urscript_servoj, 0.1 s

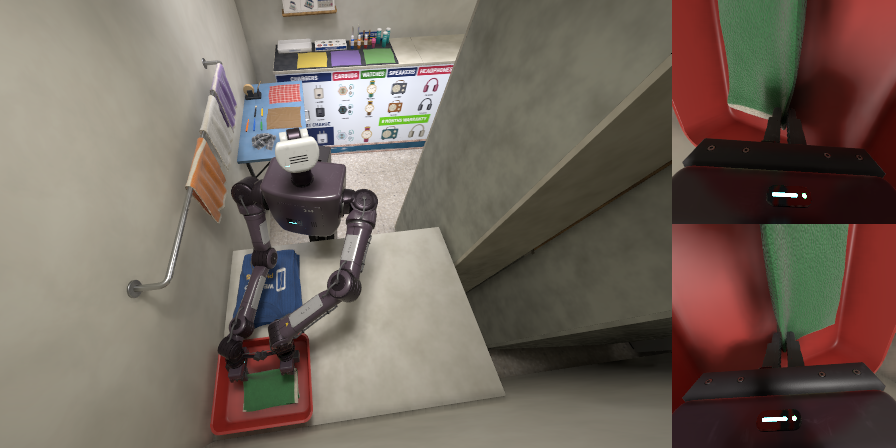R joints 31 -11 6 64 12 -68 -120, 690 -160 38, 42 12 -90, 86 25 44, 8. L joints 83 -2 -117 54 -57 -16 75, 637 22 39, 42 12 -90, -87 -24 -44, 8. Torso joints 770. Base. Camera 614 223 1212, -51 -10 -85, -16 99 -2
servoj([0.5378, -0.1863, 0.1041, 1.1098, 0.2010, -1.1891, -2.0993]) # right
rq_move(237) # right
servoj([1.4415, -0.0300, -2.0380, 0.9387, -1.0007, -0.2844, 1.3048]) # left
rq_move(236) # left
set_torso([0.770])
set_base([0.000, 0.000, 0.0000])

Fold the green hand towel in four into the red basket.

servoj([0.5365, -0.1856, 0.1046, 1.1146, 0.2004, -1.1938, -2.0996]) # right
rq_move(184) # right
servoj([1.4428, -0.0287, -2.0369, 0.9420, -1.0029, -0.2848, 1.3060]) # left
rq_move(213) # left
set_base([0.000, 0.000, -0.0001])
